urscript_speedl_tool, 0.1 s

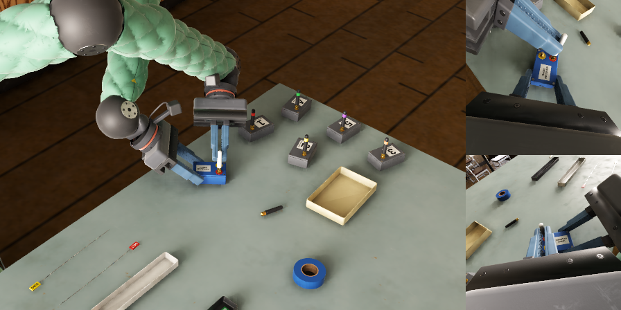R 21 1015 1250, 2 48 -88, -100 0 -2, 7. L -25 1060 1249, 77 64 1, 1 0 -100, 44. Camera 1879, 3 63 78, 100 -5 0

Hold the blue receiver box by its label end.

speedl(in_tool([0.000, 0.000, 0.000, 0.00, 0.00, 0.00]), a=5) # right
rq_move(208) # right
speedl(in_tool([0.000, 0.000, 0.000, 0.00, 0.00, 0.00]), a=5) # left
rq_move(176) # left
